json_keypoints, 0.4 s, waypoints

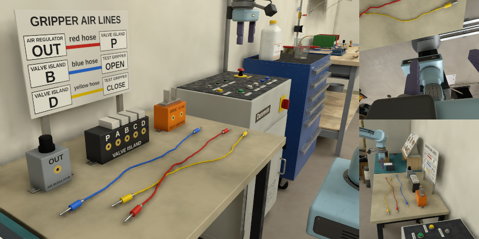R 475 3 357, 0 0 -100, 0 -100 0, 72. Base. Camera 83 886 436, 53 -78 -33, -82 -57 1
{"arm": {"points": [474.6, 2.8, 476.8, 474.6, 48.7, 356.8, 474.6, -43.3, 356.9]}, "base": [0.0, 0.0, 0.000]}

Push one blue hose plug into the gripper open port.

{"arm": {"points": [474.6, 0.1, 476.9, 474.6, 46.2, 356.9, 474.6, -45.8, 356.8]}, "base": [0.0, 10.0, 0.000]}
